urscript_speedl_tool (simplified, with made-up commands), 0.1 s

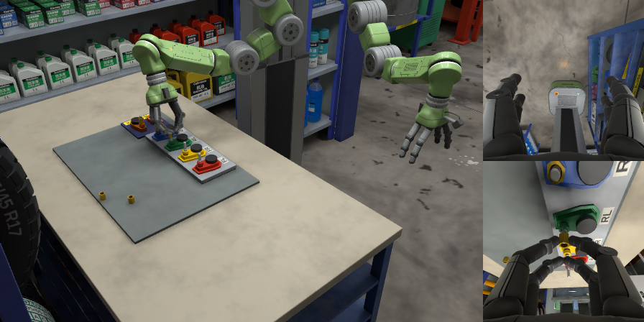R -227 731 1268, 23 91 -34, 82 0 57, 11, tips 19 -12 147, 18 15 146, -18 7 144, -18 -7 144. L 533 750 1176, 0 100 0, -86 0 -51, 126, tips 18 74 147, 18 -74 147, -18 -74 147, -18 74 147. Base. Camera 826, -1 55 83, 100 1 0

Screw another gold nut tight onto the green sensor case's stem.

right: speedl(in_tool([0.014, -0.007, 0.021, 0.00, 0.00, 0.00]), a=5)
right: rq_move(255)
right: set_thumb([0.000, 0.000, 0.000])
right: set_index([0.000, 0.000, 0.000])
right: set_middle([0.000, 0.000, 0.000])
right: set_ring([0.000, 0.000, 0.000])
left: speedl(in_tool([0.000, 0.000, 0.000, 0.00, 0.00, 0.00]), a=5)
left: rq_move(0)
left: set_thumb([0.000, 0.000, 0.000])
left: set_index([0.000, 0.000, 0.000])
left: set_middle([0.000, 0.000, 0.000])
left: set_ring([0.000, 0.000, 0.000])
set_base([0.000, 0.000, 0.00])
